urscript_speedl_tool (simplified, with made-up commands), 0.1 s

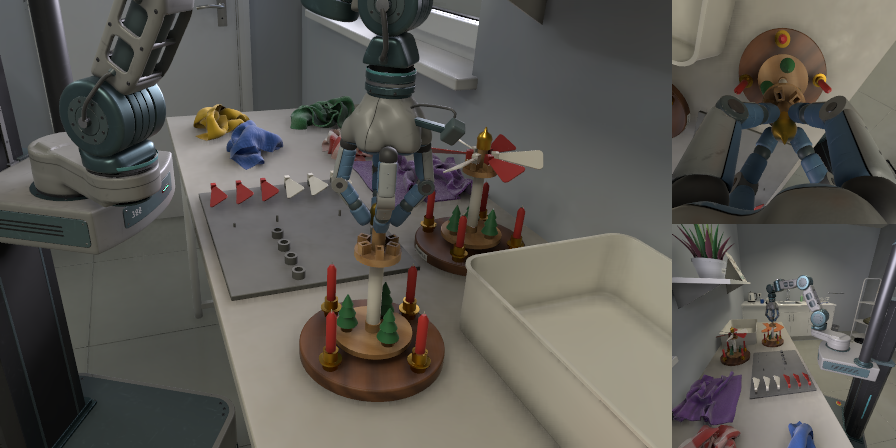R 67 333 690, -1 100 -1, -100 -1 1, 21, tips 0 -20 157, 20 0 158, 0 20 157, -20 0 158. Base. Camera 563, 1 45 89, 100 -3 0

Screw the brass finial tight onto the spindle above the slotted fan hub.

speedl(in_tool([0.000, 0.004, 0.003, 0.02, 0.01, -1.10]), a=5)
rq_move(212)
set_thumb([0.000, -0.028, 0.003])
set_index([0.026, 0.000, 0.004])
set_middle([0.000, 0.025, 0.003])
set_ring([-0.027, 0.000, 0.003])
set_base([0.000, 0.000, 0.00])
